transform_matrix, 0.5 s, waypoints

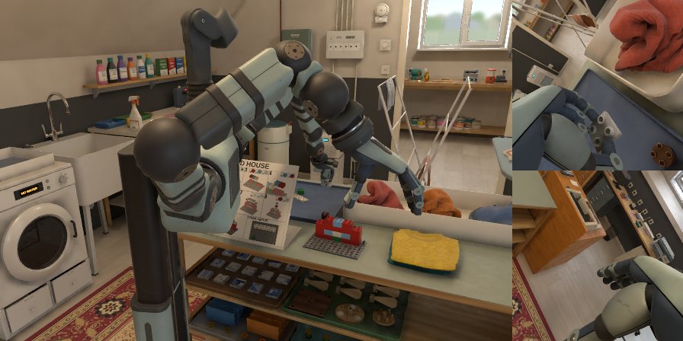R 436 -356 441, 0 0 -100, 100 0 0, 81, tips 13 -10 103, 18 89 104, 3 90 105, -11 90 102. L 402 541 140, 0 -1 -100, -45 -90 1, 17, tips 14 -19 91, 14 -58 92, 6 -38 54, -8 -35 48. Base. Camera 311 -975 701, -12 94 -31, 99 12 -2
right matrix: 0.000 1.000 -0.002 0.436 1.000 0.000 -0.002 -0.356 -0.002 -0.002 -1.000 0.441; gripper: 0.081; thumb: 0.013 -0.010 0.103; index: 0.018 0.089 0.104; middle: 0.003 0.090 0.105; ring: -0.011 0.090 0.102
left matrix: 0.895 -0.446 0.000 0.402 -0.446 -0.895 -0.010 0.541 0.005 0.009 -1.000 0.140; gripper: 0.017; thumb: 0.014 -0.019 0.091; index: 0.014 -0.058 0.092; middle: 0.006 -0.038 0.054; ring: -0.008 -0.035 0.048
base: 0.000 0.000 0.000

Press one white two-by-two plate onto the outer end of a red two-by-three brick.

right matrix: 0.000 1.000 -0.003 0.435 1.000 0.000 -0.001 -0.357 -0.001 -0.003 -1.000 0.441
left matrix: 0.918 -0.397 0.002 0.404 -0.397 -0.918 -0.012 0.419 0.007 0.010 -1.000 0.136; gripper: 0.002; thumb: 0.014 -0.021 0.089; index: 0.015 -0.053 0.090
